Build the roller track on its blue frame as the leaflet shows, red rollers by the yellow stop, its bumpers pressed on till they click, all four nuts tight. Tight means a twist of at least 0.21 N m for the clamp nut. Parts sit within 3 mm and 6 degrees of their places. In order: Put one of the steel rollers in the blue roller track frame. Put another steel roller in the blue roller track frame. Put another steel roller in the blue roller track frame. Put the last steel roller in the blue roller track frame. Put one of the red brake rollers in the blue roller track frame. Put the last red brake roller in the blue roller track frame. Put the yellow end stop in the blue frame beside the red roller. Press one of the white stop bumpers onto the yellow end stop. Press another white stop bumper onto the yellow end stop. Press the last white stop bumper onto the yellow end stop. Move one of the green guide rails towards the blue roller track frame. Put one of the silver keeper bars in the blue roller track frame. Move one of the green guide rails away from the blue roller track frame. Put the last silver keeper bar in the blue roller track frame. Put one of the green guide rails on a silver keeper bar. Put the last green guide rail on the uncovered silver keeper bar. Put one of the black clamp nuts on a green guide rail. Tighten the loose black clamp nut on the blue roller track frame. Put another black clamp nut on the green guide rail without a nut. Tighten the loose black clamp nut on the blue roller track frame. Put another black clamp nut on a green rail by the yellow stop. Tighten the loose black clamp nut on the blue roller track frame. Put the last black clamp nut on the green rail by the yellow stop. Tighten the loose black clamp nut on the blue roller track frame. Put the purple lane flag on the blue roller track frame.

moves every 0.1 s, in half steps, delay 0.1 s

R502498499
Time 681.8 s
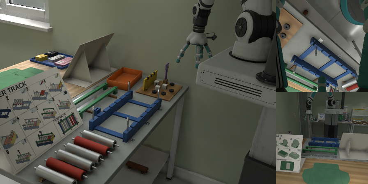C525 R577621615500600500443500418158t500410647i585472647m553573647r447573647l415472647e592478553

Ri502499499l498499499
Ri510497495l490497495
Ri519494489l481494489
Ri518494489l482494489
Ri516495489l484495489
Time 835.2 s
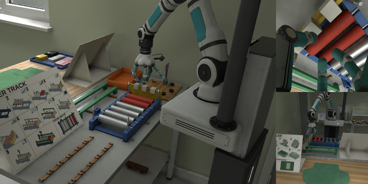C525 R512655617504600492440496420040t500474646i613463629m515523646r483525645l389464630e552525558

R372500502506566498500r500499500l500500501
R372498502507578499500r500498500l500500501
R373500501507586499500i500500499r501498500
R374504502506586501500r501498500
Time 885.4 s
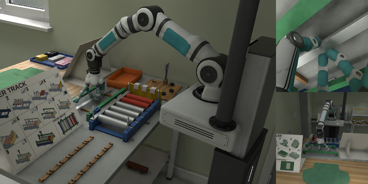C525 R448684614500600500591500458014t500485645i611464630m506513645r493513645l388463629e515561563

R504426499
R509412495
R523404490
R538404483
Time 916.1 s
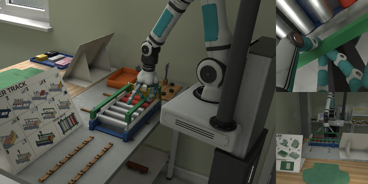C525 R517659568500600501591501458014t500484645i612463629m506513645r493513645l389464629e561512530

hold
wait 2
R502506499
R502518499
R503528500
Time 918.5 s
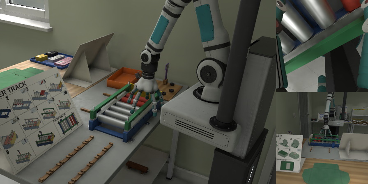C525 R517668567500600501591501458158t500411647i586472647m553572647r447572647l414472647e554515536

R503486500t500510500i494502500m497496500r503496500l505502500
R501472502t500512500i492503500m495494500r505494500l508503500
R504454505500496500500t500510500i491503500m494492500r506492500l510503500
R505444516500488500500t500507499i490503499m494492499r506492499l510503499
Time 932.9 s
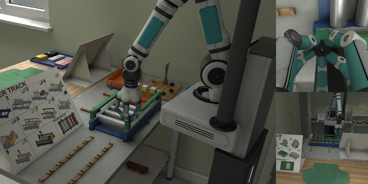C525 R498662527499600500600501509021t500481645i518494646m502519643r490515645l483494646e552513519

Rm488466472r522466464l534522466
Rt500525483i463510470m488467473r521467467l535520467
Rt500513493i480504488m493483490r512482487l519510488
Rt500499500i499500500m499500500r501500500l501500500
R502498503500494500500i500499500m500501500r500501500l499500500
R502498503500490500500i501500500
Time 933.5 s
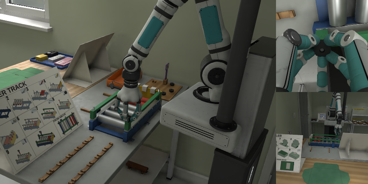C525 R498662527499600500600501505024t500480646i519494646m503520644r489516646l481493647e552513519

R501498502502480499500t500500499m501500499r500500499l500501499
R503498500502468499500t500499499i501499499r500500499l500501499
R503498500500446500500t500497499i503498499m503502499r499502499l497501499
R504498502500418500500t500496500i503498499m503502500r499502499
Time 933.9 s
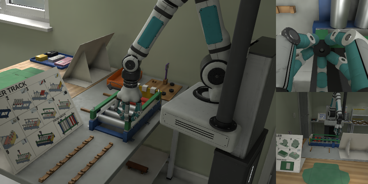C525 R498662527500600500598500519027t500479645i520494646m503521644r487517646l480492646e552513519

R503498500500402500500t500498500
R503498500500396500500i501500501l499500500
R501498502500396500500t500500501i502500501m505499502r499502501l498499501
R501498502500396500500t500499501i502500501m507499502r498502501
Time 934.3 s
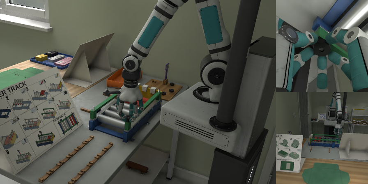C525 R498662527500600500558500582032t500476645i523492646m506523644r486519645l477493646e552513519

R503500500500396500500m507499502
R503500500500394500500t500499501m505500502r499501501
R503498500500392500500m503500501l499499500
R501498502500392500500t500499500
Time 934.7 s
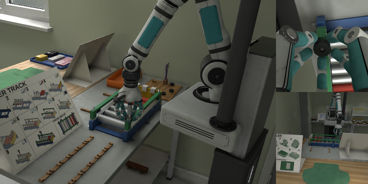C525 R498662527500600500483500599036t500474646i524492646m514522646r485521646l476493646e552513519

R503498500500392500500m501500500
R503498500500392500500m501500500
R501498502500392500500
R501500502500392500500
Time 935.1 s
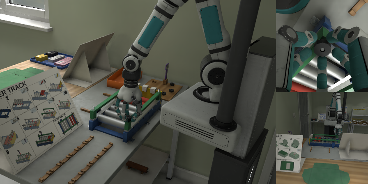C525 R498662527500600500417500556037t500474646i524492646m515521647r485521647l475492646e552513519

R503500500500392500500
R503498500500392500500
R501498502500390500500
R501498502500390500500
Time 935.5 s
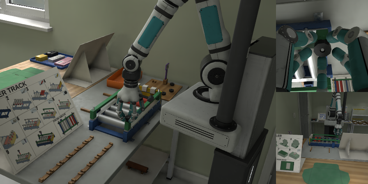C525 R498662527500600500402500480037t500474646i524492646m515521647r485521647l475492646e552513519

R503498500500392500500
R503498500500392500500
R503500500501392502500
R501500502501392502500
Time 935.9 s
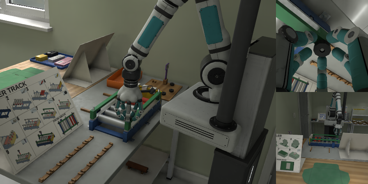C525 R498662527500600500447500415037t500474646i524492646m515521647r485521647l475492646e552513519

R503498500500392500500
R502498499500394500500
R501498502500396500500
R501498502501396502500
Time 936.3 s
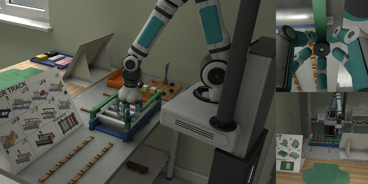C525 R498662527500600500514500401037t500474646i524492646m515521647r485521647l475492646e552513519

R503498500501396502500
R503498500500396500500
R503498500500404500500
R501500502500440500500
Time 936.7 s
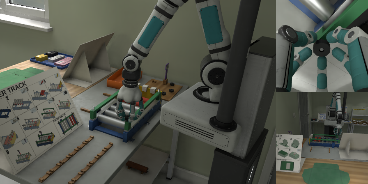C525 R498662527500600500579500439037t500474646i524492646m515521647r485521647l475492646e552513519

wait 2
R503498500500500500500
Rt500501500i499500500m499499500r501499500l501500500
Rt500504500i496501500m497496500r503496500l504501500
R503498500500504500500t500508500
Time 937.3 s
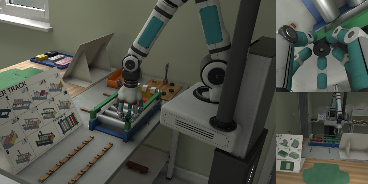C525 R498662527500600500593500462036t500474646i524492646m515521647r485521647l475492646e552513519

R503498500500508500500t500504500i496502500m497496500r503496500l505502500
R503498500500518500500t500504500i496502500m497496500r503496500l505502500
R503500500500550500500t500499500i496502500m497496500r503496500l505502500
R501500502500586500500t500505497i493502496m496494496r504493496l508502496
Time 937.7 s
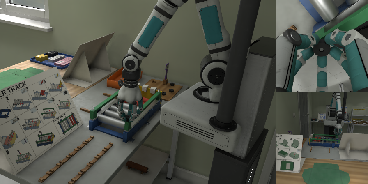C525 R498662527500600500588500452026t500479647i520493647m512517647r488517647l479494647e552513519

R501500502500602500500t500517490i478507486m486481485r514480485l524507485
R501500502500606500500t500527482i466511472m478471471r521470471l536510471
R501498502501606502500t500529479i463512468m476469467r523467466l539511466
R502496503501606502500t500529480r523468467l539509467
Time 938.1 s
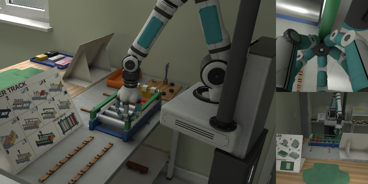C525 R498662527500600500531500405021t500481645i518495645m512514645r489515646l481496646e552513519

R502496503500606500500
R502496503498606501500t500528481i464510470
R502496503500606500500m475470468l539507468
R503494500500606500500
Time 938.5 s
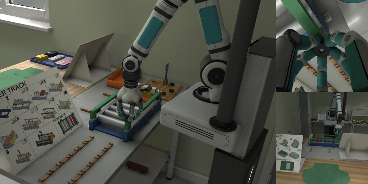C525 R498662527500600500455500411021t500482645i518495645m512514645r489515646l481496645e552513519

R503494500500606500500
R502496503500606500500
R504494502500606500500
R504494502500606500500
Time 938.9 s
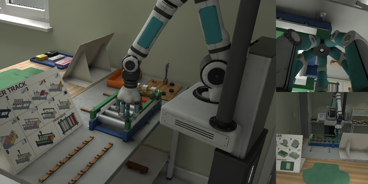C525 R498662527500600500409500459021t500481645i518495645m512514645r489515646l481496645e551513519

R504496502498606501500
R504494502498606501500
R504494502500606500500i463509469m474471468l539506468
R504494502500606500500
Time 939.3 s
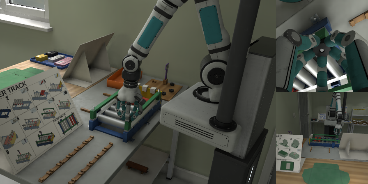C525 R498662527500600500411500545021t500481645i518495645m512514645r489515645l481495645e552513519

R504494502500606500500
R504494502500606500500
R503494500500606500500
R503494500500606500500
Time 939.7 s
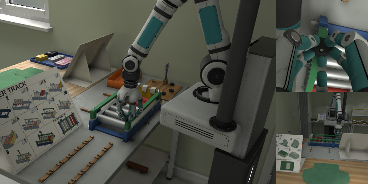C525 R498663527500600500469500595021t500481645i518495645m511514645r489514645l481495645e551513519

R503494500500606500500
R503494500501606502500
R503494500501606502500i463508470m474471469r524470468l539506468
R503494500498606501500
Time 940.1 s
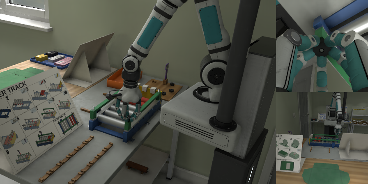C525 R498663527500600500545500589021t500481645i518495645m511514645r489514645l481495645e551513519

R503494500498606501500
R503494500500606500500
R503494500500604500500
R503494500500578500500
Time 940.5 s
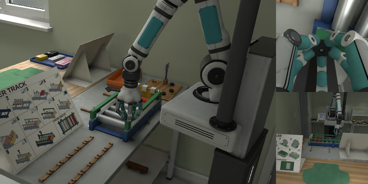C525 R498663527500600500592500540021t500481645i518495645m511514645r489514645l481495646e551513519

R501494502500536500500
Rt500526483i465506474m476474473r523472472l537504472
Rt500521487i472503481m479480481r520478480l531502479
R501494502501500502500t500522486i470506479m480477479r520476478l533505477
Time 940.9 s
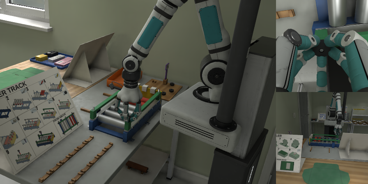C525 R498663527500600500600500506021t500481645i518495645m511514645r489514646l481494646e551513519

Rt500511494i484502492m489489492r511488491l517502491
R501494502500498500500t500501500i500501500m500499500r500499500l501500500
R501494502500496500500t500499500i500500499m500500499r500501500l500500499
R500496500500492500500i500500499m500500499l500500499
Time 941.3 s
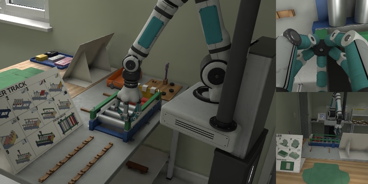C525 R498662527500600500600500507024t500479646i519495646m512516646r487516647l479494647e552513519

R503498500500482500500t500500499i500500499m500500499r501500499l501500499
R503498500500470500500t500499499i501499499m500500499r500500498l500500499
R503498500500446500500t500497500i502498500m502502500r499502499l498499500
R503500500500416500500t500496500i502498500m502502500r499502499
